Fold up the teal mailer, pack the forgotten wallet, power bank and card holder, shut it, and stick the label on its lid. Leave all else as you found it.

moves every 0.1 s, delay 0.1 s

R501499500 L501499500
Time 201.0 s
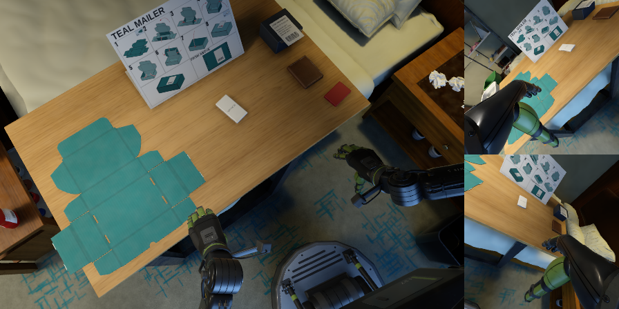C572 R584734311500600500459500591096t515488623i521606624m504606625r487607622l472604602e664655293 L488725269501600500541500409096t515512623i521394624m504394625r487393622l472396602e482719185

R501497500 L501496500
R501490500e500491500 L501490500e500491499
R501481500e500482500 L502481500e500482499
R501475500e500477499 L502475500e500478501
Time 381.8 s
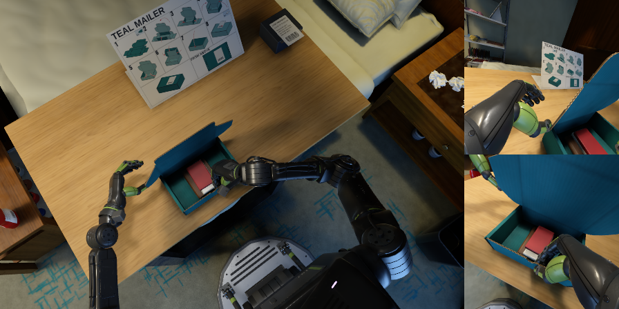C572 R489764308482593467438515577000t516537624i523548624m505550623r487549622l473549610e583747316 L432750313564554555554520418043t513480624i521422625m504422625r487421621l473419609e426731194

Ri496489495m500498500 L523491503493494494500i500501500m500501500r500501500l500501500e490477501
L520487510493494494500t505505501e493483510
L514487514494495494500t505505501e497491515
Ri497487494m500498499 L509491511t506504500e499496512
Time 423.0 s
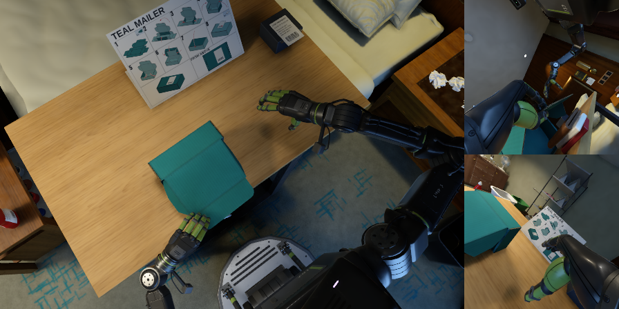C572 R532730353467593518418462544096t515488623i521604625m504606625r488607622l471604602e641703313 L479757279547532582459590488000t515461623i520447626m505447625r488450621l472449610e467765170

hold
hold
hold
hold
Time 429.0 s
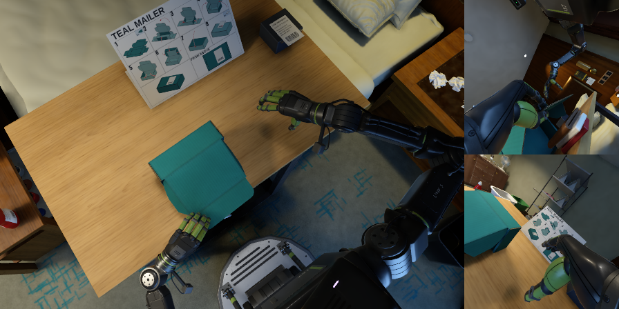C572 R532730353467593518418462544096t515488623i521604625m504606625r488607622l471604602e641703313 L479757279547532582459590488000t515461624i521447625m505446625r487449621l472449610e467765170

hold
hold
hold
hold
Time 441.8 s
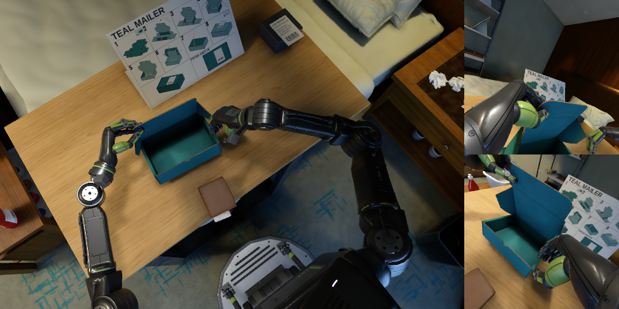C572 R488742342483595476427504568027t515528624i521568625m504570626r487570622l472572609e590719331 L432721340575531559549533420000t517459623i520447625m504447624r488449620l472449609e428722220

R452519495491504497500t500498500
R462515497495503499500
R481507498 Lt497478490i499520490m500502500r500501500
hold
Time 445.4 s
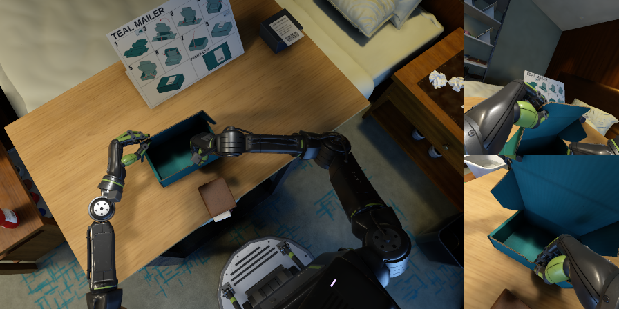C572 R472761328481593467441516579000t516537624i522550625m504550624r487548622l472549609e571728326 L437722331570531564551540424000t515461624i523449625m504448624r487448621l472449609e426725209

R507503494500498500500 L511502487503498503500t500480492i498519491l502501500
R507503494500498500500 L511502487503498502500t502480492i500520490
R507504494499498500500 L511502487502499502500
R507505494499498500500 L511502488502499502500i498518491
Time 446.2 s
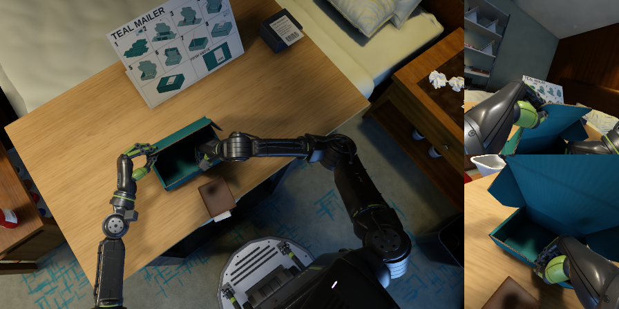C572 R476763325481592467437515577000t516537624i522550625m504549623r488547621l472549609e576730325 L443722323565530569552549430000t515462624i522450625m504448625r487447622l473449609e426729199

L502504500
R503508498 Li497518491r501504498
Lt501483494i498515493
L499502502t500494498i499506498m500501500r500501499l500501500
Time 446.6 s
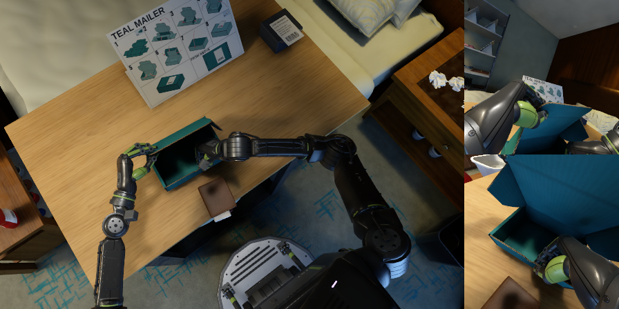C572 R476763325481592467437515576000t517537624i522550625m504549623r488547621l472549609e576730325 L443722323566530569552549430000t515461624i522449625m504447625r487447622l472449609e426730199

Rt500525490m501499500r501497498 L495501504t500501500i500499500m500499500r500499500l500499500
L494500504t500503500i501497500m500497500r500497500l500497500
L496499502t500499500i501500500m500500499r500499500l500499500
L498497502t500501500i500499500m500498500r500498500l500498500
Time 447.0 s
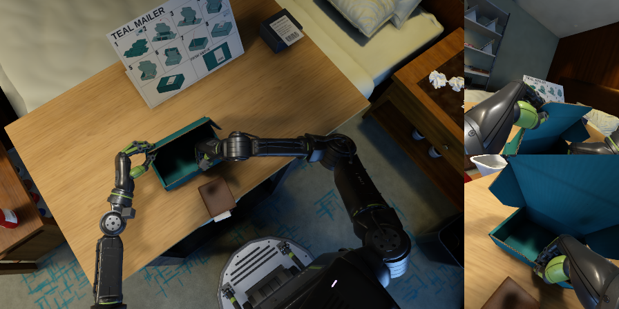C572 R476763325481592467437515576000t517537624i522550625m505550624r488547621l472549609e576730325 L441723325566531569551548429003t515464624i521447626m504445625r487445621l472448609e427730200

Rr500498499 L498495504501499500500t500504500i501495500m500495500r500494500l500495500
L494491511504496503500t500516499i501484499m500487500r500485500l500483500
L489485518506492505500t500506500i500493500m500496501r500496500l500492500
L486483523507490507500t500512500i499486500m500488501r500490500l500486500
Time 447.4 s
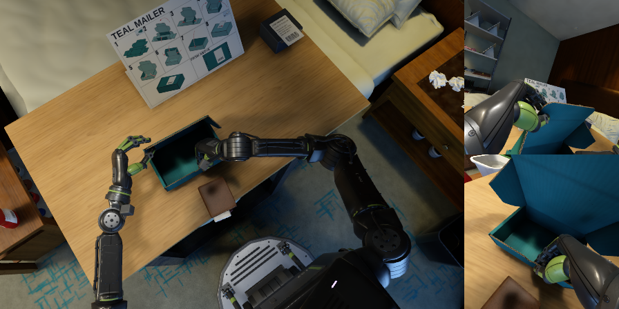C572 R476763325481592467437515577000t517537624i522550625m505550624r488547621l472549609e576730325 L439720328562530572553552433020t515472624i522438625m504437625r487435621l471437609e427730203

L486485525508490507500t500505500i499495500m500495500r500496500l501493500
L485488525508489507500t500511500i499490500m500489500r500490500l500489500
L485490525508489507500t500506500i500497500m500496500r500496500l501496500
L484492525509489507500t501509499i500493500m500492500r500493500l500492500
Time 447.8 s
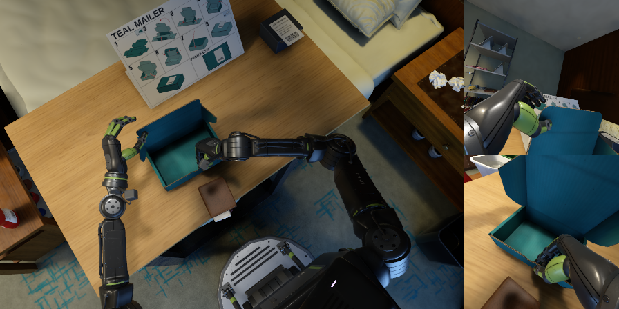C572 R476763325481592467438515577000t517537624i522550625m505550624r488547621l472549609e576730325 L431714339547527584556564448040t515483624i521428626m504428626r487428622l472426609e431733212

Rt499524489 L484495526509489507500m500495500
L484498526508489507500t500507499i500494500m500494500r500494500l500494500
L484500525507490506500t500503500e537509542
L484506525505494504500e531496541
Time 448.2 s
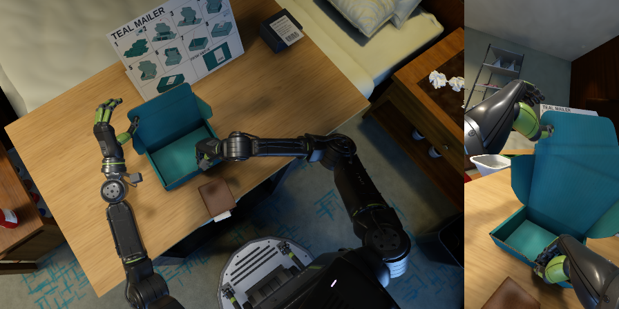C572 R476763325481592467438515577000t516537624i522550625m505550624r488548621l472549609e576730325 L424713351532521593555575464056t516492623i521422626m504422626r487422622l472419609e444741228

L486508524t499498501e521485536
L496502508t498497501e507493513
L507494489500499500500t498496501e495509486
L513491477t499496500e488516472
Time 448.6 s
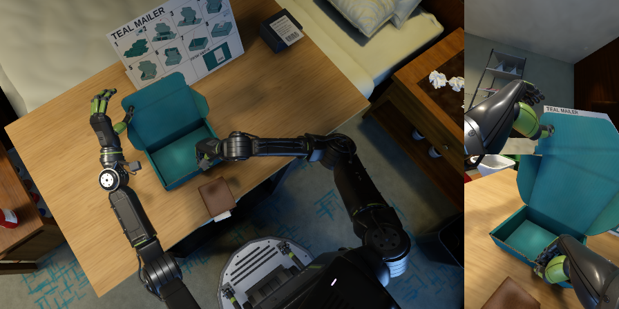C572 R476763325481592466437515577000t516537624i522550626m505550624r488548621l472549609e576731325 L420715357528519594555577468056t515492624i521421626m504421626r487420622l472419609e453738241

L515492475t499496500e486513470
L515494476t499497500e485509470
L515496477t499497500e484505471
L515498477t500499500e484503471
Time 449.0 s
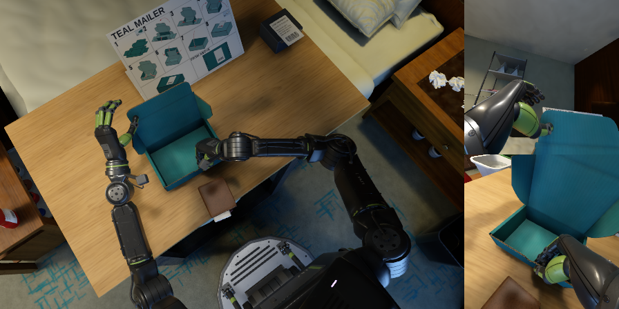C572 R476763325481592467438515577000t516537624i522550625m505550624r488548621l472549609e576731325 L426712347527519594555578469052t514488625i521421626m504421626r487420622l472419609e447744228

L515499478499501500500e486501473
L510500486t501499500e491500483
L505499495e498500495
Le501501500
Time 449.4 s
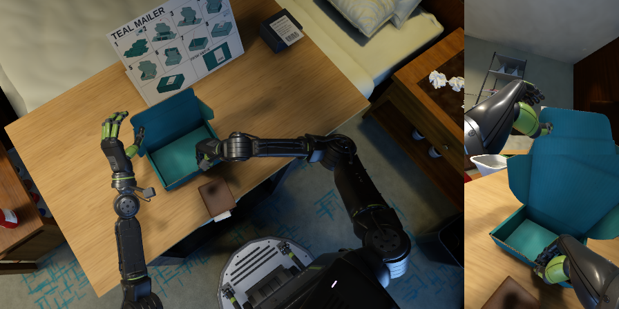C572 R476763325481592467437515577000t516537624i522550625m505550624r488548621l472549609e576731325 L430712339527519594555578468051t515487625i521421626m504421626r487420622l472419609e440744216

hold
Rt499519492i498487494r500498499 L500498498m500501500r500501500l500501500
R503505498t499508498i499495498m500499500r500499500 L492496489497501499500t500495500i500503500m500502500
R503503498t500499500i500501500m500501500r500501500l500501500 L482494479492503497500t500498500i500501500
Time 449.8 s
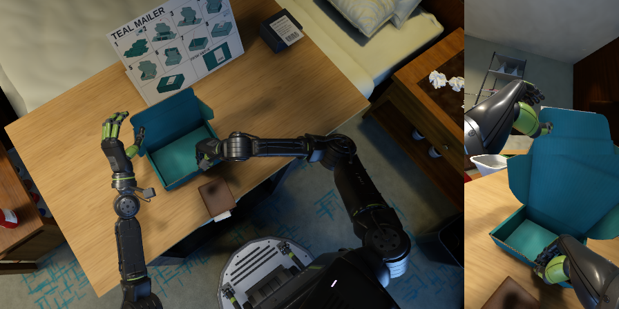C572 R476763325481592466438515577000t516536624i523550625m505550624r488548621l472549609e576731325 L430712339528519594555577468050t515486625i521421626m504421626r487421622l473419609e440744216

R502500498t500498500i499504500m500504500r500503500l500503500 L477495476488505496500
R501498498t500496499i500505500m500506500r500504499l499505500 L478501480484505495500
R501495499t499485499i500518500m500513500r500522501l498521501 L480507485483505494500
R501492500t499475500i499531499m500524501r499532501l500526501 L479512489483505494500
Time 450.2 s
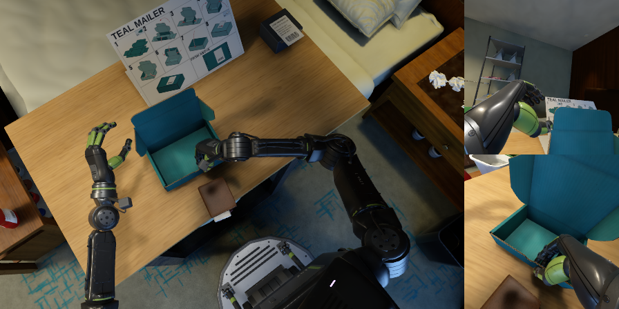C572 R476763324483592466438516577007t516533624i523554625m505555624r488551620l472553609e576731325 L421712330536534587557566451047t515484625i521422626m504422626r487421622l473419609e424723203

R502484499501499500500t499467501i499535500m500536502r500536501l501538498 L482518495482506494500
R502476497502497500500t500466499i499534500m500541501r501531501l502535493 L484520498482506494500e495474508
R502477496504492500500i499522500r501525500l499524492 L485521500483505495500e497477513
R503483495506487501500m499516499r500517499l501512494 L486521501483505495500e500483517
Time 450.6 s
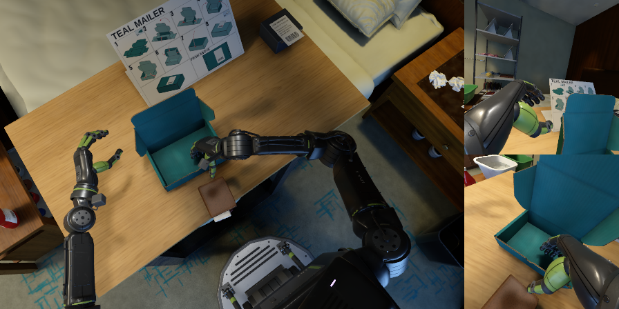C572 R476756324484593468435515575087t515495624i522598626m505597626r488594623l472596606e575728327 L413721327547551572558545432047t515484625i521422626m504422626r487421622l473419609e420710202

R504487494508484501500t500496499i500505498 L488521502483505495500
R504488493508484501500i500504499 L491522504483505495500
R504491491508484501500 L501524508486505495500
R504492490508484501500 L511524512489504496500
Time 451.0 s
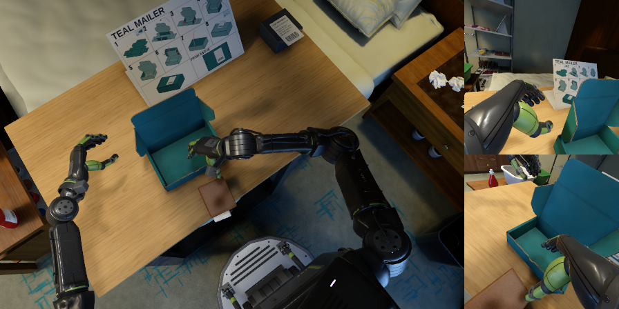C572 R478751321489596475420506559096t515488623i521604625m504606625r487606622l472604602e576724328 L408732328557562555555522419047t515484625i521422626m504422626r487421622l473419609e421704210

R505493489508484501500 L511516509493502498500
R506495488508484501500 L505505504
R506497486508484500500
R505499486508484500500
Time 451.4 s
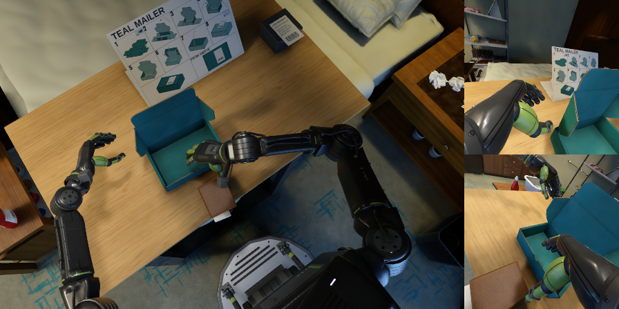C572 R480749317493599485408499538096t515488623i521606624m504606625r487606622l472604602e578723329 L411738331560564548553513416047t515484625i521422626m504422626r487421622l473419609e423705218

R505500487508484501500
R506500487508485501500
R506500487508485501500
R506500487508484501500 L502498499
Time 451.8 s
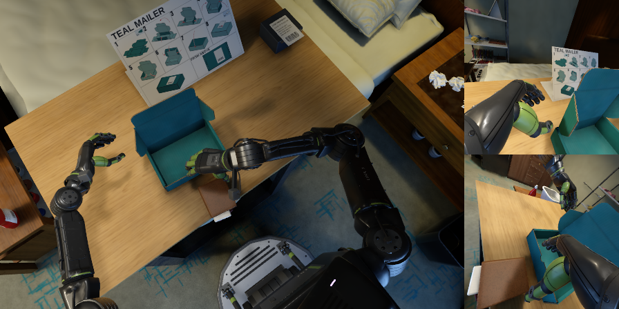C572 R482749312495600497401495515096t515488623i521606624m504606625r487606622l472604602e579722330 L411738331560564548553513416047t515484625i521422626m504422626r487421622l473419609e423705218

R506501487508484500500
R506501487508484500500e502495502
R506502487507484501500e503495502
R506502488507484501500
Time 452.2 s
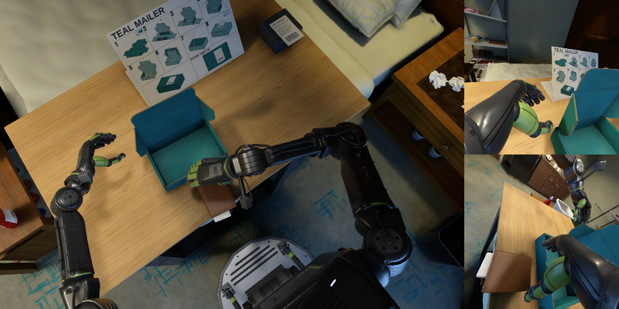C572 R484750307494600507401494491096t515488623i521606624m504606625r487606622l472604602e580721330 L411738331560564548553513416047t515484625i521422626m504422626r487421622l473419609e423705217

R506504488508484501500
R506505488508484501500
R505509490507485500500
R505513492506487500500
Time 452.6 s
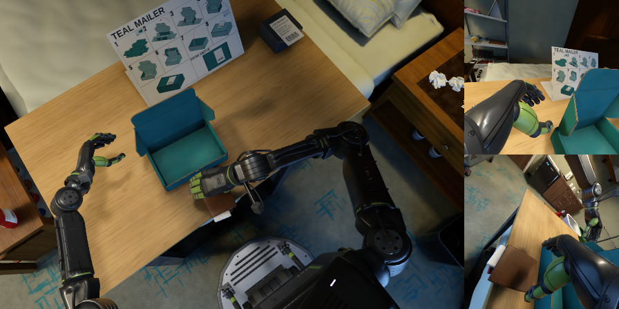C572 R486752302490598517406496466096t515488623i521606624m504606625r487606622l472604602e582720330 L411738331560564548553513416047t515484625i521422626m504422626r487421622l473419609e423705217

R503509495504492500500
R502503498
hold
hold
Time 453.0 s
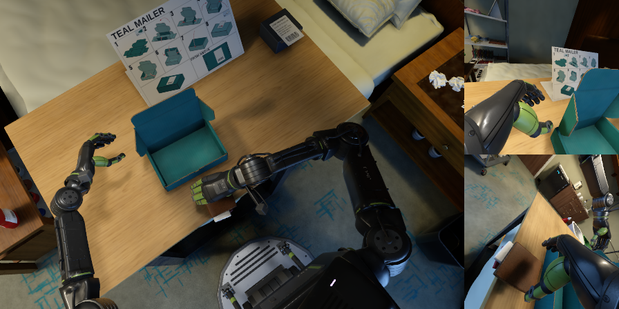C572 R486756301488597521410498457096t515488623i521606624m504606625r487606622l472604602e582721330 L411738331560564548553513416047t515484625i521422626m504422626r487421622l473419609e423705217

hold
hold
R502498500 L503498500
hold
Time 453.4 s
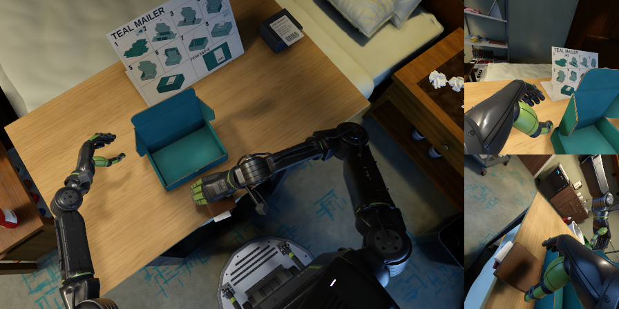C572 R486756301488597521410498457096t515488623i521606624m504606625r487606622l472604602e582721330 L411738331560564548553513416047t515484625i521422626m504422626r487421622l473419609e423705217

hold
L501498499
hold
hold
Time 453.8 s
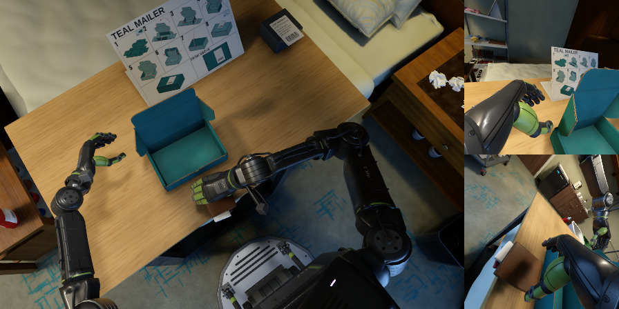C572 R487755301488597521410498457096t515488623i521606624m504606625r487606622l472604602e582721330 L412738331560564548553513416047t515484625i521422626m504422626r487421622l473419609e423705217

hold
hold
hold
hold
